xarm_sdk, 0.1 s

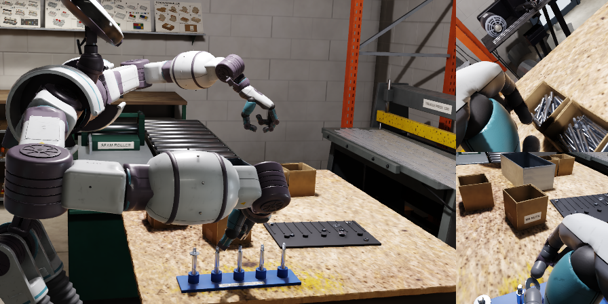R 501 -395 102, -45 17 -88, 35 94 0, 7, tips 24 38 133, 27 74 135, 8 55 82. L 616 423 222, 0 0 -100, -100 0 0, 8, tips 24 -38 133, 26 -79 136, 9 -54 93. Base. Camera 481 -1726 615, 1 98 -21, 100 0 4
right.set_servo_cartesian([501.3, -395.1, 101.7, -179.8, -28.9, 159.3])
right.set_gripper_position(48)
right.move_thumb(23.9, 37.6, 133.3)
right.move_index(26.6, 74.4, 135.5)
right.move_middle(8.5, 54.9, 82.1)
left.set_servo_cartesian([616.3, 422.6, 221.8, -179.9, -0.1, -90.0])
left.set_gripper_position(55)
left.move_thumb(24.2, -38.1, 133.5)
left.move_index(26.0, -78.6, 135.9)
left.move_middle(8.9, -53.8, 92.5)
base.move(0.0, 0.0, 0.0)

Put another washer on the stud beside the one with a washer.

right.set_servo_cartesian([499.5, -394.5, 100.5, -179.9, -27.8, 158.9])
right.set_gripper_position(0)
right.move_thumb(24.1, 40.9, 132.2)
right.move_index(26.6, 72.1, 133.9)
right.move_middle(8.5, 54.4, 82.5)
left.set_servo_cartesian([616.5, 422.5, 221.9, -179.9, -0.1, -90.0])
left.move_thumb(24.3, -37.9, 133.5)
left.move_middle(8.9, -53.9, 92.1)
